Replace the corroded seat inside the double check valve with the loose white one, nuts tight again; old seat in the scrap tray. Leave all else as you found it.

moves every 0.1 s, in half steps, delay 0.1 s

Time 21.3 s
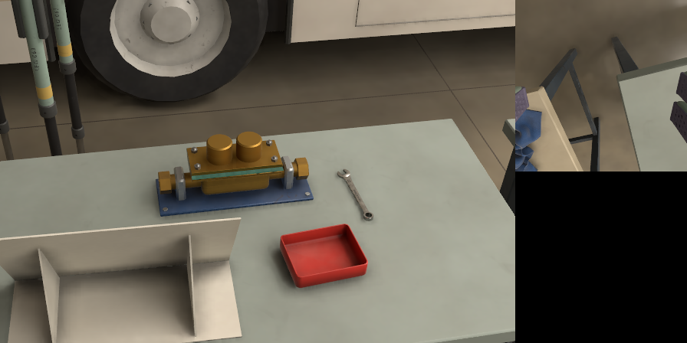C541 R331731603500600500600500492120e260714639

hold
R500494500
R500482500e500482500
R500466500e500464500
R500450500e500452500
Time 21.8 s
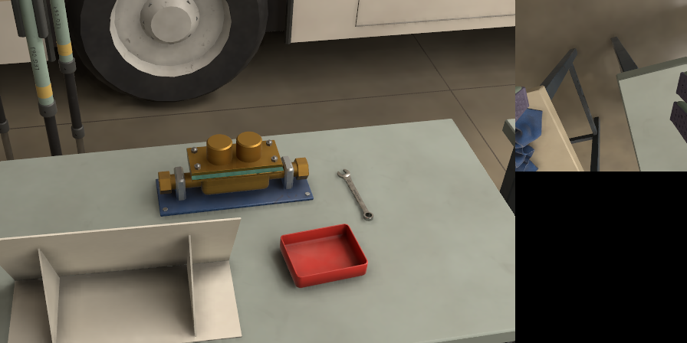C541 R331728603500600500600500492120e261710639

R500446500e503452500
R500450500e503452500
R500456500e500456500
R500456500e500456500
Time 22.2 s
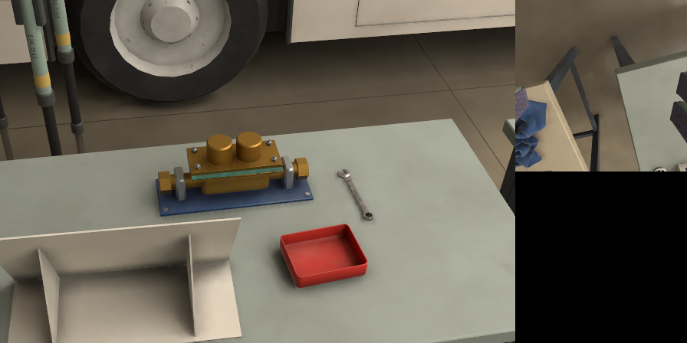C541 R331717603500600500600500492120e261700639

R500460500e500458500
R500472500e494464500
hold
hold
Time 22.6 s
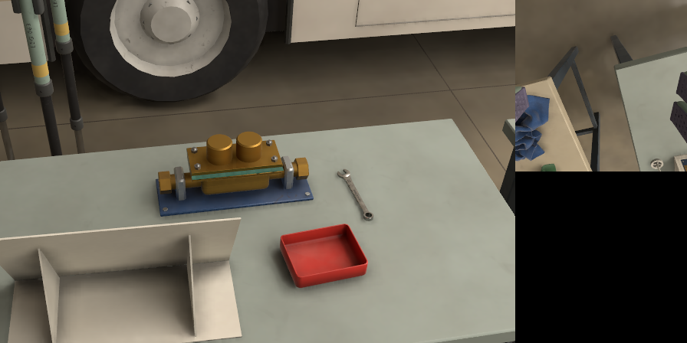C541 R331711604500600500600500492120e260693639

hold
hold
hold
hold
B501502500
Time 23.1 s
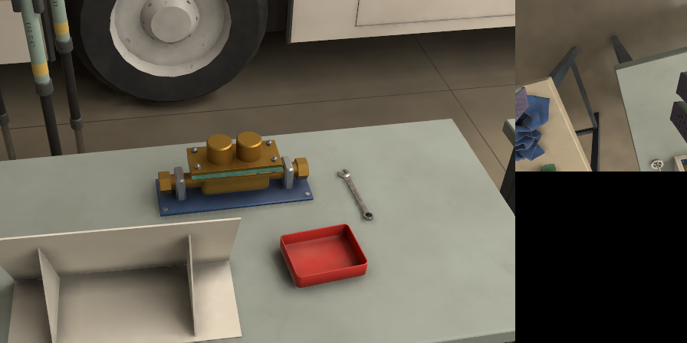C541 R331711603500600500600500492120e260694639

B502506501
B504511501
B505514502
B506518502
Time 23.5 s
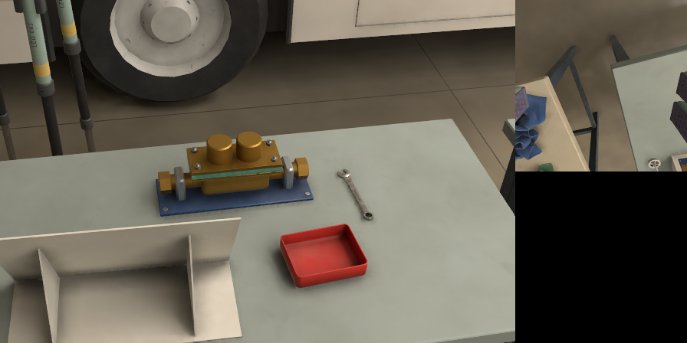C541 R335711602500600500600500493120e264694637

B507521503
B509525503
B510528503
B512531504
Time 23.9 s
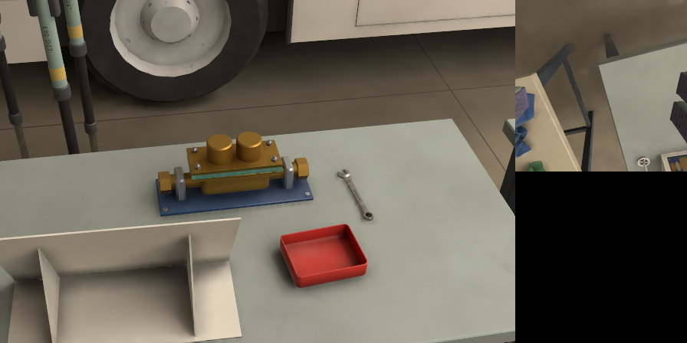C541 R346711598500600500600500493120e275694632

B512534504
B513537505
B514540505
B515541505
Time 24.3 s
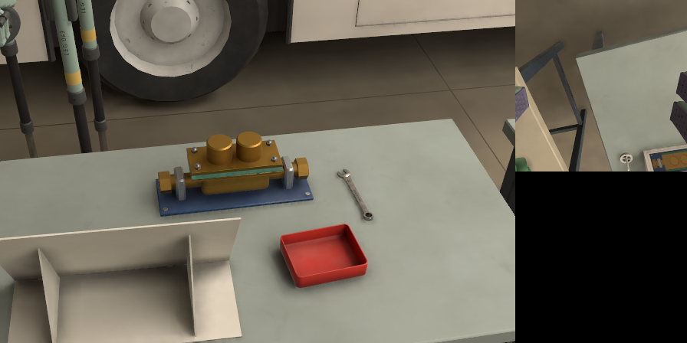C541 R363711592500600500600500495120e291694625

B516543505
B516544505
B516546506
B516546506
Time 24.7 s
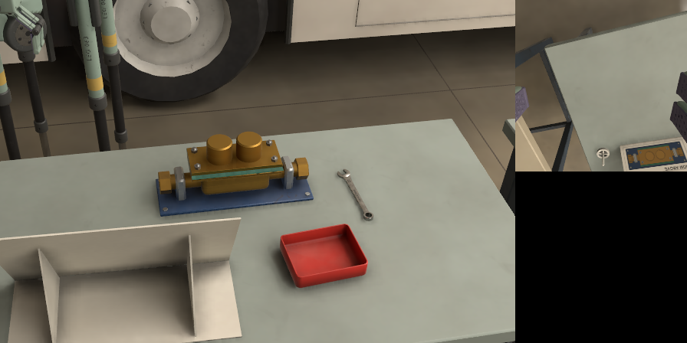C541 R383711585500600500600500496120e310694617

B516547506
B517547506
B517547506
B517546505
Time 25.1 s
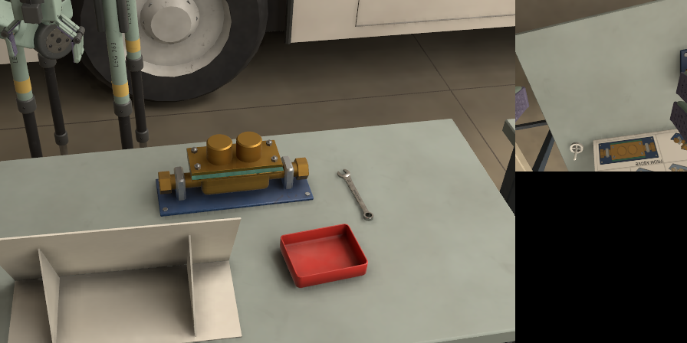C541 R405711577500600500600500498120e331694609

B516546505
B515544505
B515542506
B515541505
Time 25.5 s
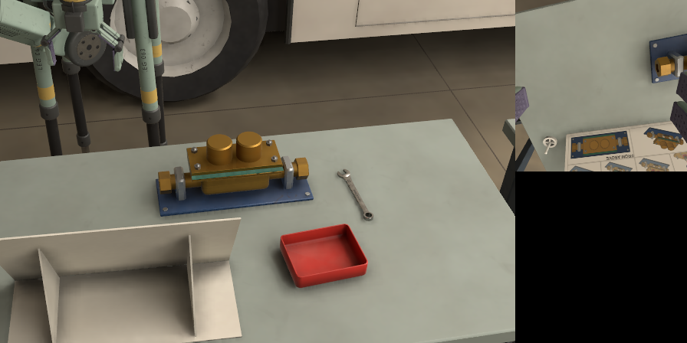C541 R425711571500600500600500500120e352694601

B514539505
B513537504
B512534504
B511531504
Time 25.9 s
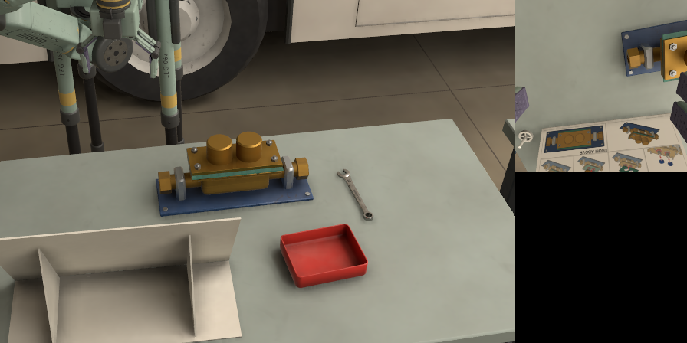C541 R442711566500600500600500501120e368694595

B510528504
B509525503
B508521503
B506517502
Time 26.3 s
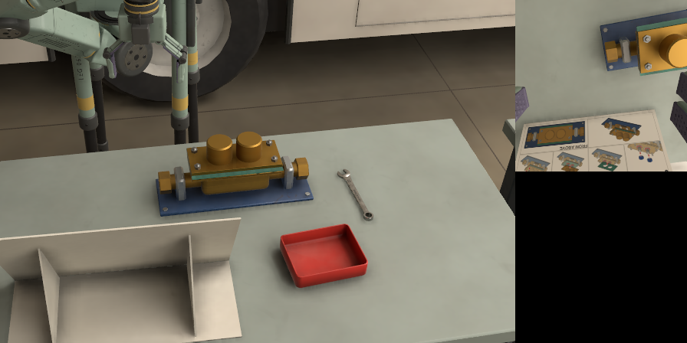C541 R454711562500600500600500502120e380694591

B505513502
B503510501
B502506501
hold
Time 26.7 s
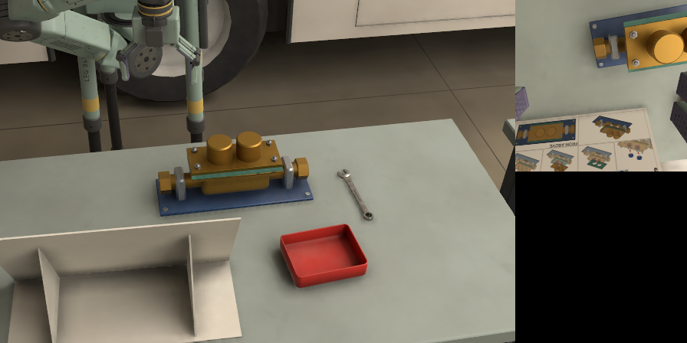C541 R459711561500600500600500502120e385694589

hold
R503488503499512499500
R506486503499516499500
hold
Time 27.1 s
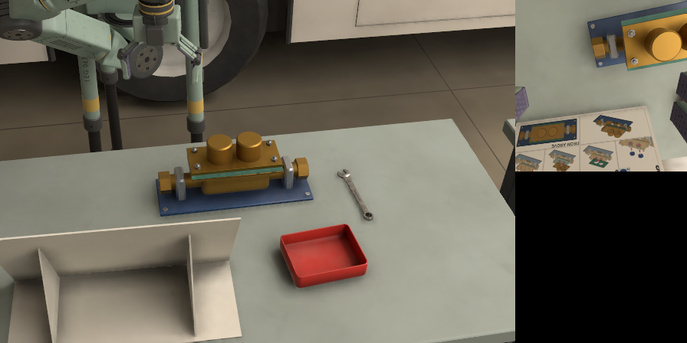C541 R460709561501600499600499496120e385692590

hold
hold
R501500501
hold
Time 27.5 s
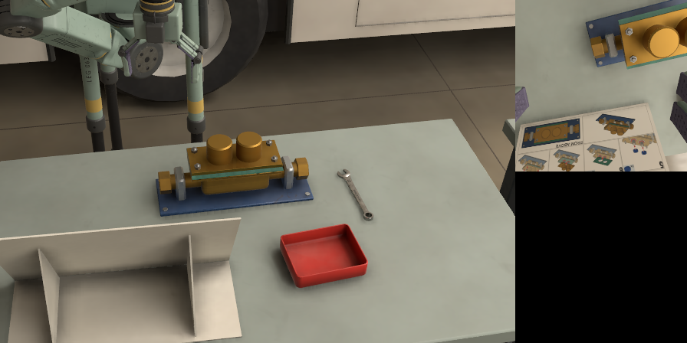C541 R460709561501600499600499495120e385692590

R503500503e503506491
Re503506491
hold
hold
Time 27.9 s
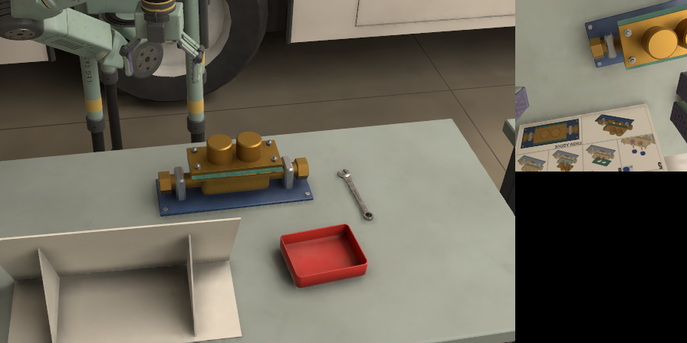C541 R460709562501600499600499495120e386693589

R500502500500506500497
R501506501500516500495
R503512503500532500500e497500503
R506518503500548500496e497504500
R509526503501564499500e494504500
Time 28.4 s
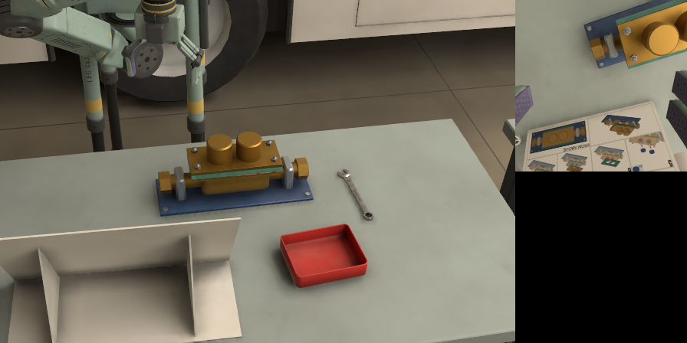C541 R460711562500600499598499479114e385692590

R509530506500580500495e494502503
R507530507500586500500e494500503
R509532506500590500495e494502503
R509532506501592499500e494502503
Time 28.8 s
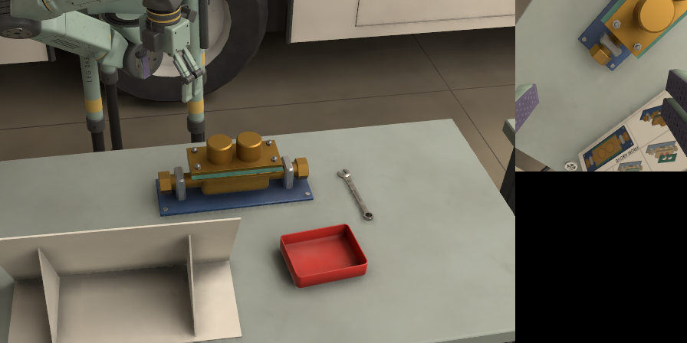C541 R462717563500600499571500430106e384693591

R509532506500590500495e496502501
R509528506500590500500e499500501
R509528506500590500496e499502501
R510528507501590499500e497502500
